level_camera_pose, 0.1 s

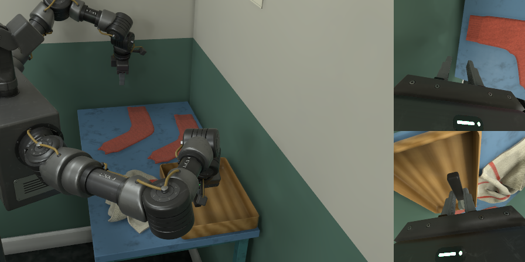R 41 864 1087, -12 89 44, -96 1 -28, 19. L -270 810 1759, -9 95 30, 17 31 -94, 36. Base. Camera 969, 3 51 86, 100 -6 0
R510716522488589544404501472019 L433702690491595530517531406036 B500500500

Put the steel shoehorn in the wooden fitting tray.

R511727517488590543404500472000 L433703690
